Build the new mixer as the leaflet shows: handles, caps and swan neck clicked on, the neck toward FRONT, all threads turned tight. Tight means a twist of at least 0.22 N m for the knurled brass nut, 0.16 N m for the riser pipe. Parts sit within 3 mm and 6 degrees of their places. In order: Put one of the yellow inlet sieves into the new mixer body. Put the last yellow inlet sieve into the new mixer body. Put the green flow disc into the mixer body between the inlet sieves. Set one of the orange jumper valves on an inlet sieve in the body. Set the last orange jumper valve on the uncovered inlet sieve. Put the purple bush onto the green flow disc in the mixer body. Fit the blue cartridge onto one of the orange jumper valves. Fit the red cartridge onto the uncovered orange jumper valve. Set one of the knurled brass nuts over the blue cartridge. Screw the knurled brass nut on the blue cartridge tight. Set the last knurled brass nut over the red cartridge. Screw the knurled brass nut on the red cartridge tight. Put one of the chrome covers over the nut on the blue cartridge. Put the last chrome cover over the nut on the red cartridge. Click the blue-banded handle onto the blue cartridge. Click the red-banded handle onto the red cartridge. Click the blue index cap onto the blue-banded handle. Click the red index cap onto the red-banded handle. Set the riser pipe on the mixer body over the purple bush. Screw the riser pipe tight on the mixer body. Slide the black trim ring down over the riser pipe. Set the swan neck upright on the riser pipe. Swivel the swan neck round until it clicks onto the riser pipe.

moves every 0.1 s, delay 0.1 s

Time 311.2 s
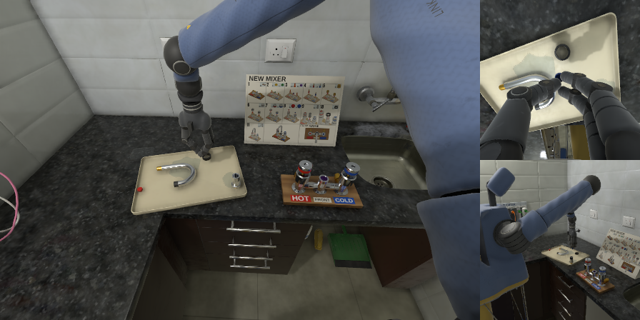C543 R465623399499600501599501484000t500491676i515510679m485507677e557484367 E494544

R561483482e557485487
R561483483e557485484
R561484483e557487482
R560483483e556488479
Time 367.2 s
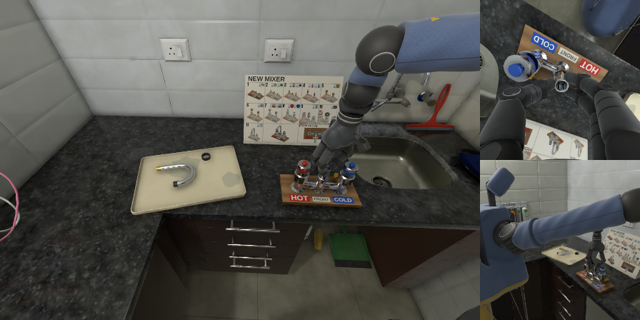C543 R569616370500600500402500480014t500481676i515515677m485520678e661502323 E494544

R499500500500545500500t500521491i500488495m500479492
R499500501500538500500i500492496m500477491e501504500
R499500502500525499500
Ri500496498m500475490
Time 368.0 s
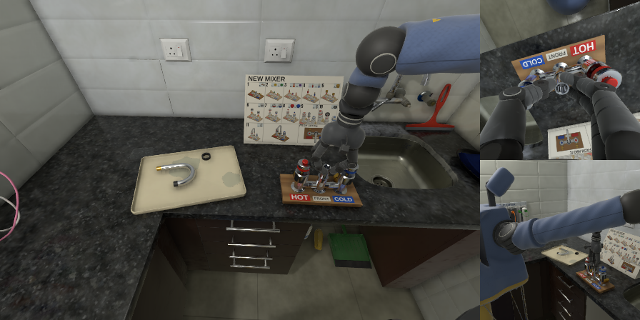C543 R569616370500600500406500535011t500482675i515509675m485522678e662503323 E494544

R500500502500516500500t500526487i500493497m500468486
R500499502500521500500t500527487
R500499502500521499500t500526487i500495498m500467485e501501500
R500499501500515499500
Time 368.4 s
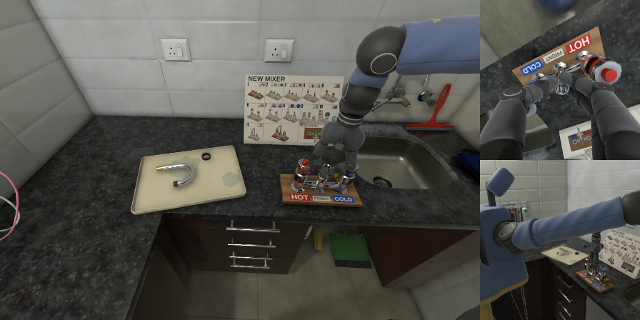C543 R569616370500600500418500558008t500483675i515506674m485523678e662503323 E494544

R500499501i500498499m500466485
hold
Ri500499500
hold
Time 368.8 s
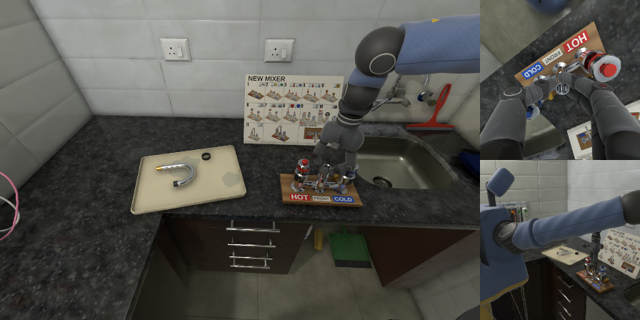C543 R569616369500600500421500562008t500483675i515505674m485523678e661503323 E494544

hold
Rt500522489i500500499m500470487
Rt500510496i500500499m500487496
Rt500499500i500501500m500501500
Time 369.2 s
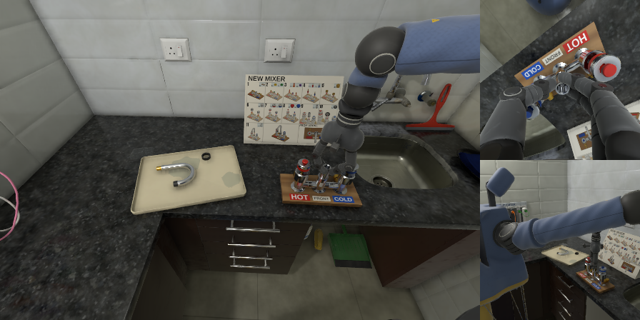C543 R569616369500600500421500562008t500483675i515505674m485523678e662503323 E494544

Rt500498500i500502500m500501500
Rt500497500i500503501m500502500
R501499502500501500500t500496500i500505501m500503500
hold
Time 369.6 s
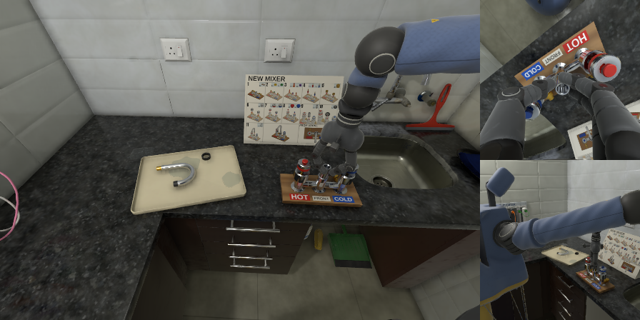C543 R569616369500600500422500562014t500480675i515506674m485527679e662503324 E494544

Rt500499500i500506501
Ri500507502
R501494502i500507502
R500488502i500508502
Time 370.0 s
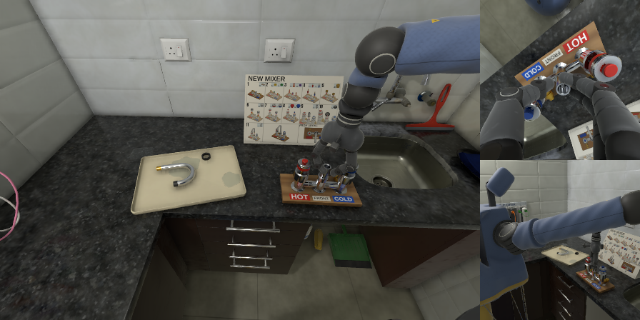C543 R569616369500600500422500563017t500478675i515507673m485528679e662503323 E494544

R500477501e502491492
R499466501i500505501e502485489
R498460502m500497500e497475488
R494461501500498500500t500496500i500508501m500498499e492469490
